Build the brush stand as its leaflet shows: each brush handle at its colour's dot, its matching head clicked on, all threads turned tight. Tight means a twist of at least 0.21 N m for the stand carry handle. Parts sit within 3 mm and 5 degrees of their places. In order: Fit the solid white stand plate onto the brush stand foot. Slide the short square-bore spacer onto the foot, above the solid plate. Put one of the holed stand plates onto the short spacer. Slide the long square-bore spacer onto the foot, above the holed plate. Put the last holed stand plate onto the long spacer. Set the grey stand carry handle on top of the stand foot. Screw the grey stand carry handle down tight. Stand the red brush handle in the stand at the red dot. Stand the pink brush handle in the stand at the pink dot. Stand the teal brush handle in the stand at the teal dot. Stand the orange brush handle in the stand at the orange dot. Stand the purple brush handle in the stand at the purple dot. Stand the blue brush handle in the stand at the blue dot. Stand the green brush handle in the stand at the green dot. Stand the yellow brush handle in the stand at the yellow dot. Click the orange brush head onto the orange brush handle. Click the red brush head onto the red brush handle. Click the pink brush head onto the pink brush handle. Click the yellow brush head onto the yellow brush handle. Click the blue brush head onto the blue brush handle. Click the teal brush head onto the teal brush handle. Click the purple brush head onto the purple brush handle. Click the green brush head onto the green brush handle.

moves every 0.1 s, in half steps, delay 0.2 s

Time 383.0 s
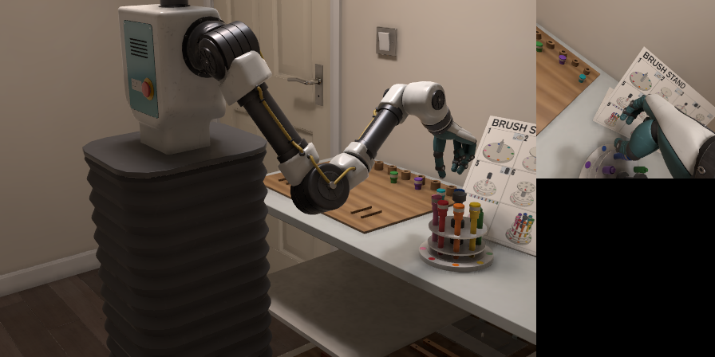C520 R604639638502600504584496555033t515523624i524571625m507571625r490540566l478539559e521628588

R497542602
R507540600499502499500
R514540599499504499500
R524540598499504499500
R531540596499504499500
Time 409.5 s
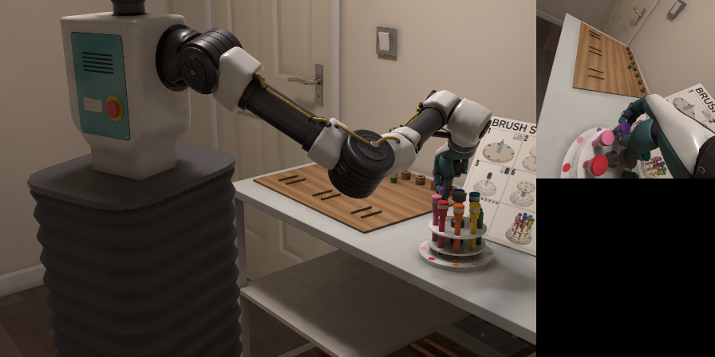C520 R598644617499600504501496600014t515534624i524562625m506562625r490543556l478541551e538601541

Rt504534484
R497500500
R497506500
R497512500
R497518497499500501500
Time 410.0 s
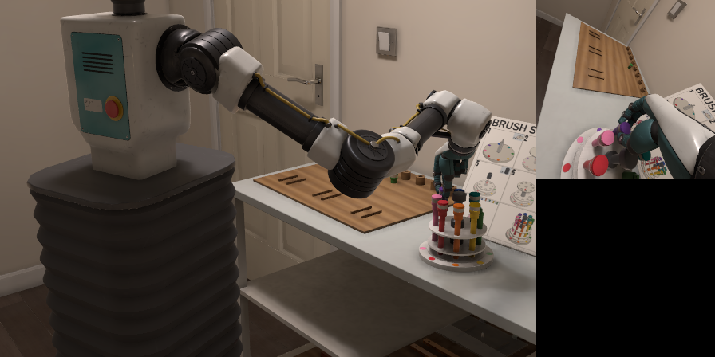C520 R598644617499600504501496600013t514534624i523562625m504562624r490543556l478541551e538601541

R497524497
R497530497497500503500
R499532499t506535483i497483494
R499532499
hold
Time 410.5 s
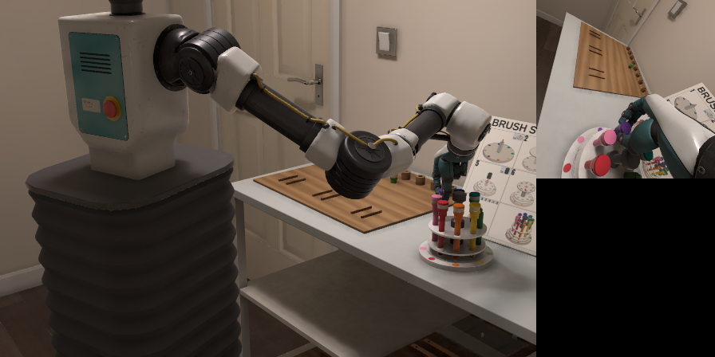C520 R598646617499600504501496600012t513534624i523561625m504562624r490543556l478541551e538602543

hold
R496522499
R497512500499500501500
R499500501500500500500
R499498501
hold
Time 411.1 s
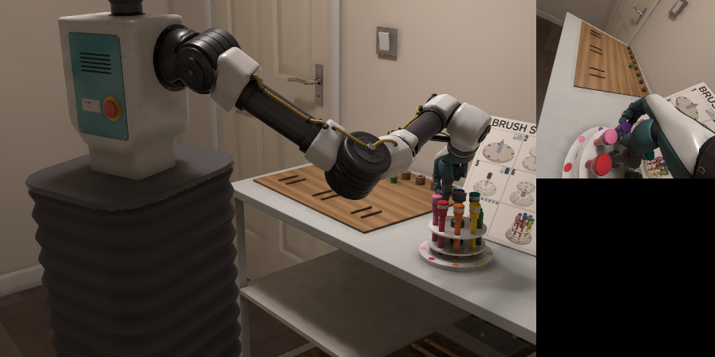C520 R598646617499600504501496600013t514535624i523562625m504562624r490543556l478541551e538602542

hold
R496496501
hold
hold
hold
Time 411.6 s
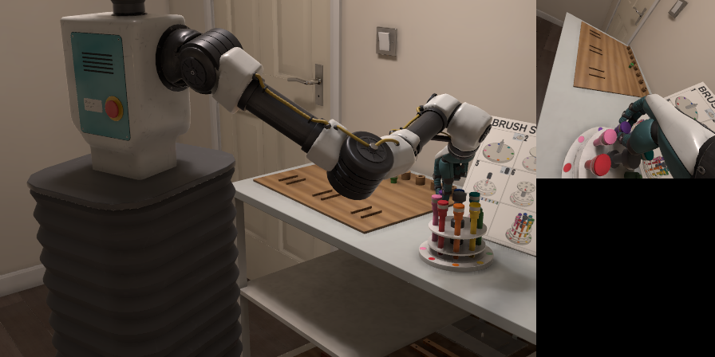C520 R598645617499600504501496600013t514535624i523563625m504562625r490543556l478541551e538602542

R499498501t504530487i498483494m501485494
R497500500t501513496i499493498m501494498
R497500500t500499500i500501500m500501500
Rt500497500i500503500m499503500
Rt500496500i500505500m499505500
R499496501t500493500i500505500m500506500r500500503l500500502
R497476500t501494500m502504500r500499504l500499503
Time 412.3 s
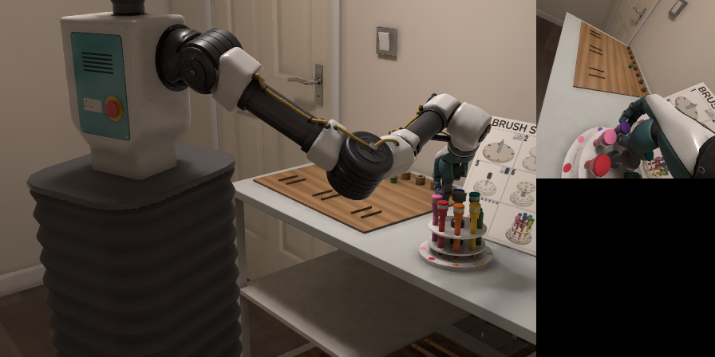C520 R598646617499600504501496600018t514532624i523565626m504565625r490543556l478541551e538602542

R497452503500502500500i501500500m502500500r500498507l501498506
R499436516500504500500t501499500
R500434534500508500500m501499500r500500504l500500503
R504468558499514499500r500500502l500500502
R507508575499516499500r500500502l500500502
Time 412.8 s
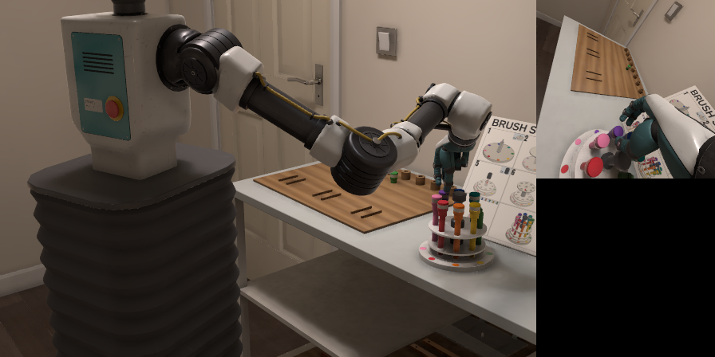C520 R598636619499600504503496600027t515525624i524568626m506568625r490541563l479539557e540599543

R504532566500514500500
R501536544500510500500r500499502
R499524518
hold
hold
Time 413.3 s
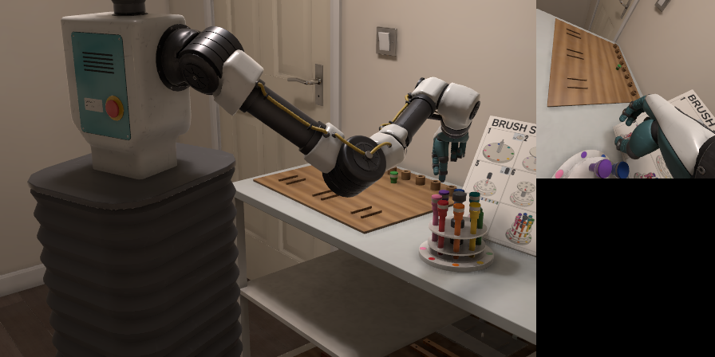C520 R600640634499600504514497599027t515526624i524568626m506568625r490540566l479540559e537609561

R497496500
hold
B504502502
B511506505
B520511509
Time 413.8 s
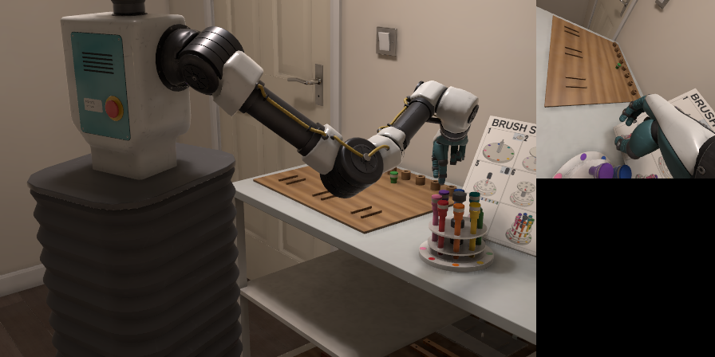C520 R600640634500600504514496599027t515526624i524568626m506568625r490540566l479540559e537609562

B527515513
B533518516
B538521518
B542524520
B544525521
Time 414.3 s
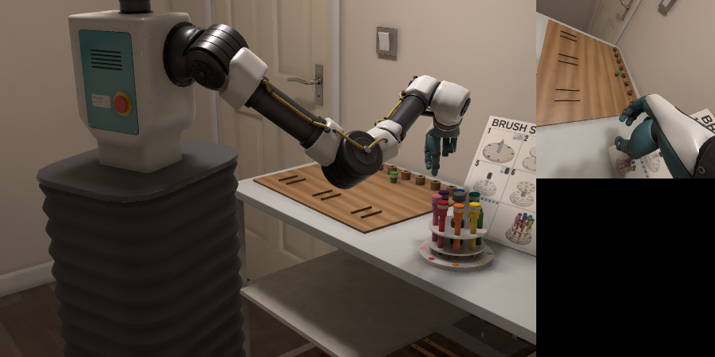C520 R599640657500600504510496599027t515526624i524568626m506568625r490540566l479540559e540609585

B544525522
B545525522
B543524521
B539522519
B534519516
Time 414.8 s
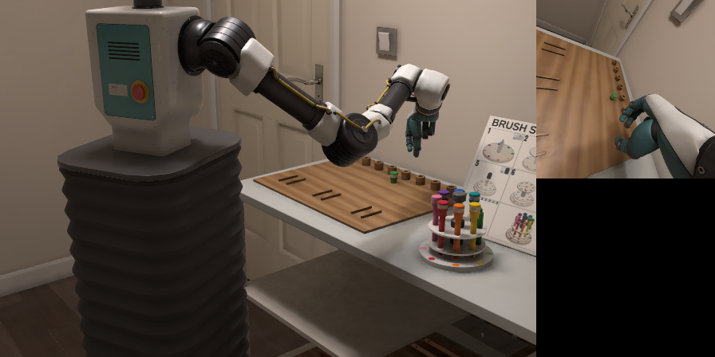C520 R595640699499600504502496600027t515526624i524568626m506568625r490540566l479540559e542609622

B529516514
B522513511
B515508507
B507504503
hold
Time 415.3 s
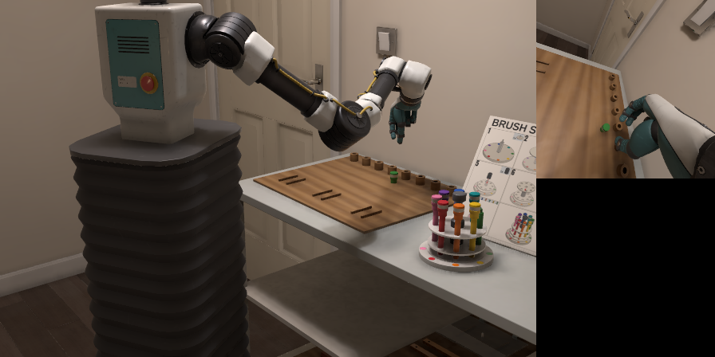C520 R591641727499600503496497600027t515526624i524568626m506568625r490540566l479540559e542609643

hold
hold
hold
hold
R497514514500502500500t500497500i500503500m500503500
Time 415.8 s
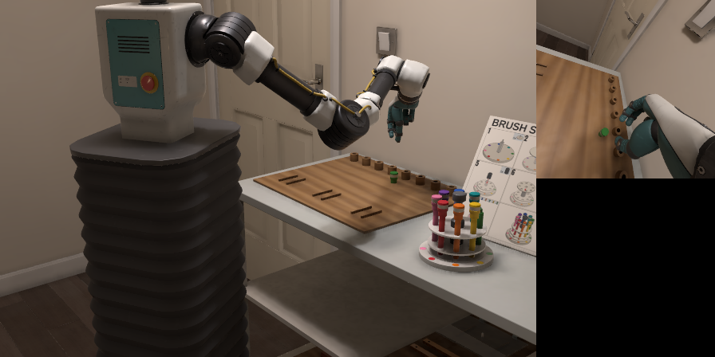C520 R591640727499600504496496600027t515526624i524568626m506568625r490540566l479540559e542609644

R499532524499506499500
R499554527499506499500
R497568523500506497500
R497572514
R497566503
